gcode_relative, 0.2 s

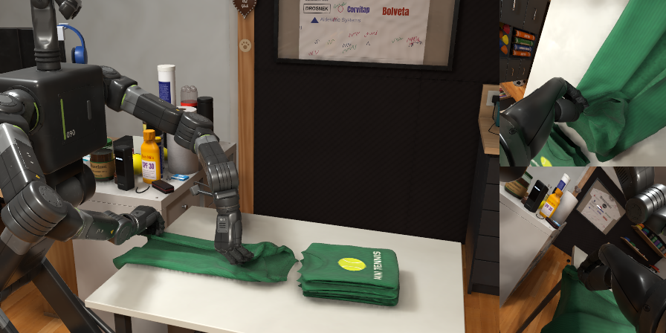R 242 44 833, 1 56 -83, 1 83 56, 0, tips 16 49 121, 19 58 126, 4 53 124, -12 49 122, -27 51 109. L 549 -26 845, 35 49 -80, 10 83 55, 0, tips 14 -60 116, 21 -45 122, 3 -51 124, -13 -47 121, -28 -49 109. Base. Camera 985 -1254 1531, -30 90 -32, 95 32 0

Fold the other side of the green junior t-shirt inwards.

T2 G91 G1 X0.9 Y-2.2 Z-0.1 A0.3 B-0.2 C-0.2 S0.0
